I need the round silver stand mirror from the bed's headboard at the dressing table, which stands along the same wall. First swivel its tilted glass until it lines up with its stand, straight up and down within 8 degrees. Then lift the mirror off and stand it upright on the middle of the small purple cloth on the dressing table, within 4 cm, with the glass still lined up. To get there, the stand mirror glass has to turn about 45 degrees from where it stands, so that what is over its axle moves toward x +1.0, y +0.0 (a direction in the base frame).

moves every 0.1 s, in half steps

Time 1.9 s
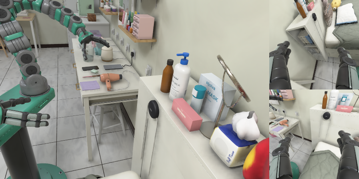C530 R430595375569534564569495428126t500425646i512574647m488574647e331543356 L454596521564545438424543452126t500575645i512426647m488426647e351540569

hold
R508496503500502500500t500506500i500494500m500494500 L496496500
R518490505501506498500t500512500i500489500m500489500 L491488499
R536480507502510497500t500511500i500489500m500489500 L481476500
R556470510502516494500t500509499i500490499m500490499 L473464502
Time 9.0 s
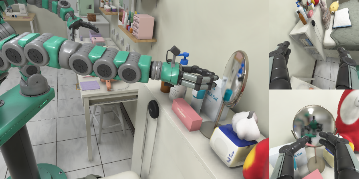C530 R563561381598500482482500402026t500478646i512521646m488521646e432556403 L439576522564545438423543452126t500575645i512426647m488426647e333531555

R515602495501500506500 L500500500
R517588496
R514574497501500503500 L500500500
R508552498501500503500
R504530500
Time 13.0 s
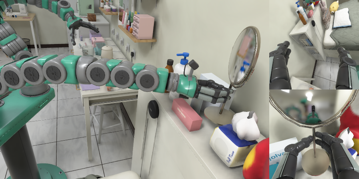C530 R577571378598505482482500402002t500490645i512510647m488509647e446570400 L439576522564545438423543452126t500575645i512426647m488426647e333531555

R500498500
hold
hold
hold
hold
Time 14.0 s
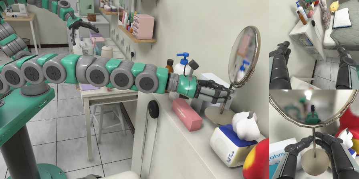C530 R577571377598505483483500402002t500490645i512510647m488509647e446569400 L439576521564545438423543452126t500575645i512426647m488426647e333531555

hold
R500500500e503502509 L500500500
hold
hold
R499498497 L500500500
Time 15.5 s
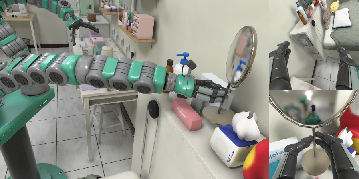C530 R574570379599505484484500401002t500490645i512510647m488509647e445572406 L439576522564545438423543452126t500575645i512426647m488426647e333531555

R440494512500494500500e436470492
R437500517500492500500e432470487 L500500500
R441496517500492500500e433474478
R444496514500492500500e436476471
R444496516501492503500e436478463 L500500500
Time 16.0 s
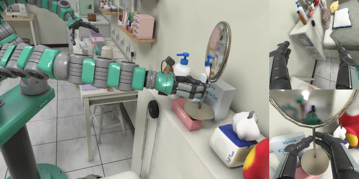C530 R560570382599504489489500401002t500490645i512510647m488509647e427567402 L439576522564545438423543452126t500575645i512426647m488426647e333531555

R443496515501492503500e435480456
R444494514500492500500e436482447
R447496516500492500500
R440496519500490500500
R429500526500486500500
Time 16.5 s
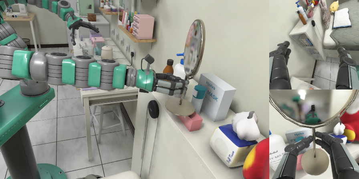C530 R543570387600504497497500400002t500490645i512510647m488509647e411564389 L439576522564545438423542452126t500575645i512426647m488426647e333531555

R420502532500482500500
R415506540500478500500
R412514548500476500500
R417520551498476499500
R426526552497474501500
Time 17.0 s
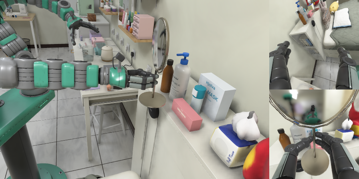C530 R523573399599503512512501401002t500490645i512510647m488509647e391565373 L439576522564545438423543452126t500575645i512426647m488426647e333531555

R439528551499474502500
R449528546501478503500
R454528546499478502500
R454532553500476500500
R453538558500476500500e485516486
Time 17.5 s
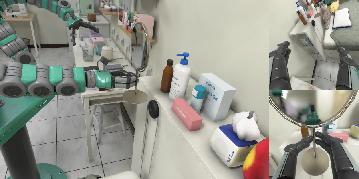C530 R507581415594503533533500406002t500490645i512510647m488509647e384566369 L439576522564545438423543452126t500575645i512426647m488426647e333531555

R452542564499474502500e492500495
R450546575499470502500e501490503
R448550581499468502500
R447554582499468502500
R447554578499470502500
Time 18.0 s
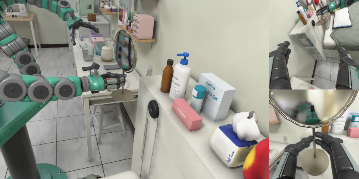C530 R494593435583504555555500417002t500490645i512510647m488509647e384566370 L439576522564545438423543452126t500575645i512426647m488426647e333531555

R449556579501470503500i500487494m500488495
R451558580501470503500
R454554580500470500500e538508522
R455554581500470500500e541512524
R454554582499470502500e545514529
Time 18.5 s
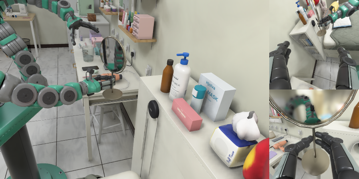C530 R481607457567503575575500433002t500490645i512509647m488509647e392568375 L439576522564545438424543452126t500575645i512426647m488426647e333531555

R455554585499472502500
R458552584499472502500
R459552586499472502500
R461550587500474500500
R463550588500476500500e554532549
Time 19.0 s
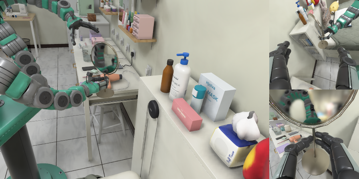C530 R470619478548504588588500452002t500490645i512509647m488509647e406573386 L439576522564545438424543452126t500575645i512426647m488426647e333531555

R463546588500476500500e554532553
R464546589500476500500e554530563
R466550590499476502500e554530571
R466548590499476502500
R469544589500478500500
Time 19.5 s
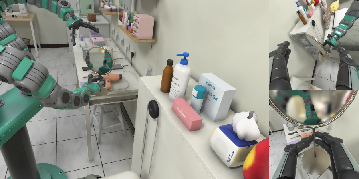C530 R459634505525504597597500475002t500490645i512510647m488509647e420582404 L439576522564545438424543452126t500575645i512426647m488426647e333531555

R470546590500480500500
R471548593500480500500
R471544593500480500500e538538593
R471546593500480500500
R472546591500480500500
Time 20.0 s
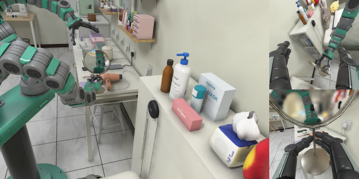C530 R452645528507504600600500493002t500490645i512509647m488509647e431591429 L439576522564545438424543452126t500575645i512426647m488426647e333531555

R471546593500480500500
R471542593500482500500
R471540593500484500500
R467540593500484500500
R467534593500486500500e499540594
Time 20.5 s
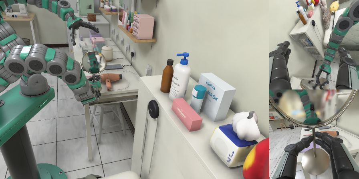C530 R443657553487504599599501513002t500490645i512509646m488509647e436601458 L439576522564545438424543452126t500575645i512426647m488426647e333531555

R464532596500488500500
R464532596500488500500
R466526594500490500500
R464524593500490500500
R466520585500492500500
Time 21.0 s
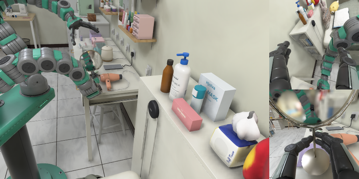C530 R432666582473504596596500527002t500490645i512509646m488509647e432611484 L439576522564545438424543452126t500575645i512426647m488426647e333531555

R469516570500496500500
R480510554500498500500
R489506536
R495504518500500500500
R497500508
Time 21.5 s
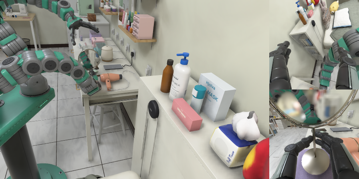C530 R426669595468504595595500532002t500490645i512509646m488509647e428615497 L439576522564545438423543452126t500575645i512426647m488426647e333531555

R501500503
hold
hold
R500498500
hold
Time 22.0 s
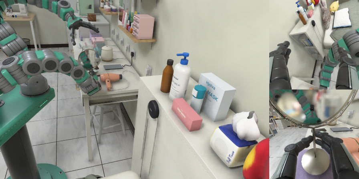C530 R426669595469504595595501531002t500490645i512509646m488509647e428616497 L439576522564545438423543452126t500575645i512426647m488426647e333531555

R500502500
R500506500
R500508500
R500510500
R500510500
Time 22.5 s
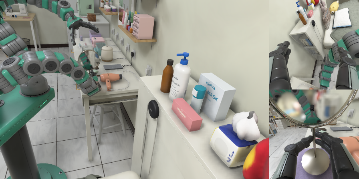C530 R426671596469504595595501531002t500490645i512509646m488509647e428617497 L439576522564545438423543452126t500575645i512426647m488426647e333531555

R501510498
R500508500
R500508500
R500508500
R500506500
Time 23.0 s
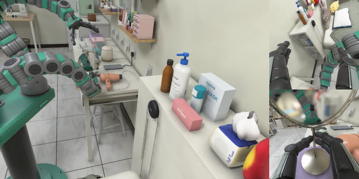C530 R426674595469504595595501531002t500490645i512509646m488509647e429620498 L439576522564545438423543452126t500575645i512426647m488426647e333531555

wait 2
Rt500513494i500489495m500489495
Rt500505498i500496498m500495498
R501500498t500499500i500501500m500501500
Rt500499500i500501500m500501500
R501502498t500499500i500502500m500502500
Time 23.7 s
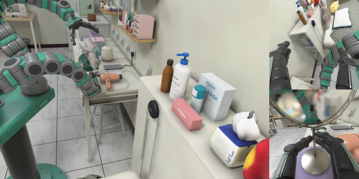C530 R426674595469504595595501531006t500488646i512511647m488511647e429620498 L439576522564545438423543452126t500575645i512426647m488426647e333531555

R500502496t500498500i500502500m500502500
R505500484t500496500i500504500m500505500
R511500472t500490500i500509500m500510500
R517498451t500486500i500514500m500514500
R522494433t500483500i500517500m500516500
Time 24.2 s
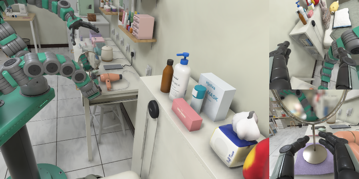C530 R428674589469504595595501531024t500479646i512520647m488520647e431619493 L439576522564545438423543452126t500575645i512426647m488426647e333531555

R527486417t500483500i500518500m500517500
R531480408e532478416
R530478412
R524482425
R519486445 L500500500
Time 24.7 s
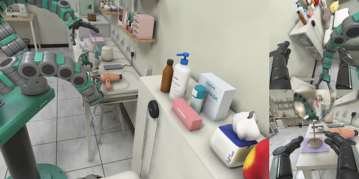C530 R435669566470504595595501530058t500462646i512537647m488537647e438613473 L439576522564545438423543452126t500575645i512426647m488426647e333531555

R514490464
R507496481
hold
hold
hold
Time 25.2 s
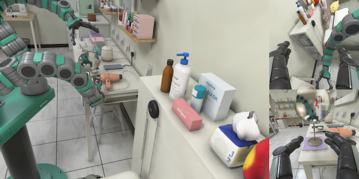C530 R436668562469504595595501531058t500462646i512537647m488537647e440612468 L439576522564545438423543452126t500575645i512426647m488426647e333531555

hold
hold
hold
hold
hold
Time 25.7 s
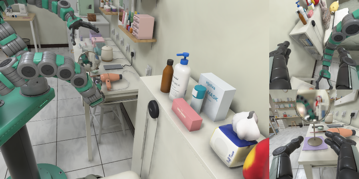C530 R436668562469504595595501531058t500462646i512537647m488537647e440612468 L439576522564545438423543452126t500575645i512426647m488426647e333531555

done
